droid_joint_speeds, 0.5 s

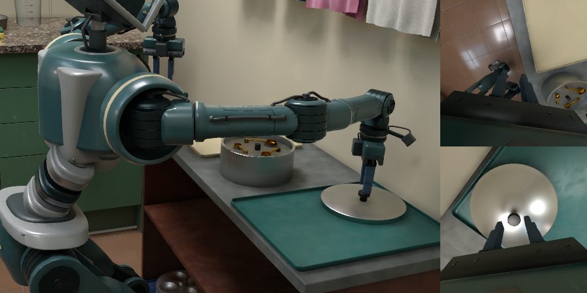R joints 93 27 -99 48 -83 86 -123, 622 -269 823, 0 0 -100, -60 -80 0, 44. L joints 98 71 -70 123 -72 111 -72, 340 296 970, 1 0 -100, 79 -61 1, 27. Torso joints 266. Base. Camera -472 -1311 1441, 50 79 -35, 85 -52 6

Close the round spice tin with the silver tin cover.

[-0.09, -0.01, -0.01, -0.02, -0.02, -0.09, -0.01, 0.60, 0.00, 0.00, 0.00, 0.00, 0.00, 0.00, 0.00, 0.75, 0.000, 0.000, 0.000, 0.000]
